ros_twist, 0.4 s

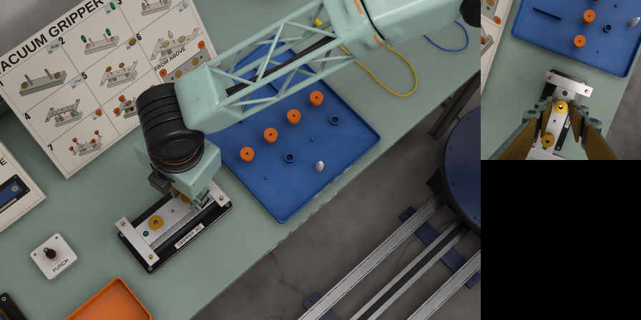R 932 -420 101, 0 0 -100, -21 98 0, 36. Base. Camera 1113 -64 1301, -24 -27 -93, -75 66 0

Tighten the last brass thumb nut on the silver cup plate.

twist: {linear: {x: 0.000, y: 0.000, z: 0.000}, angular: {x: 0.00, y: 0.00, z: 1.54}}
gripper: {position: 0.036}
cmd_vel: {linear: {x: 0.000, y: 0.000}, angular: {z: 0.000}}
